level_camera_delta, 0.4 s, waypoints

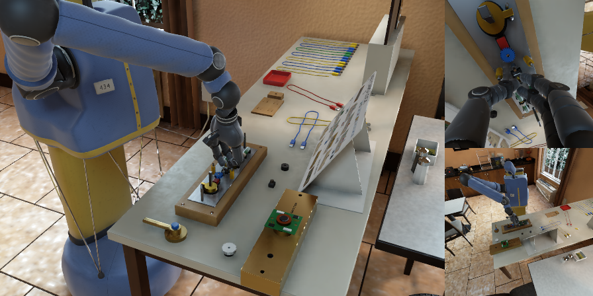R 7 738 1133, 2 96 29, -64 -21 74, 0, tips 0 -10 177, 15 11 178, -15 6 177. Base. Camera 816, -1 52 85, 100 1 0

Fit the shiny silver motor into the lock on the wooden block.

R499503497509500496500t500503499i500494497m500500500 B500500500
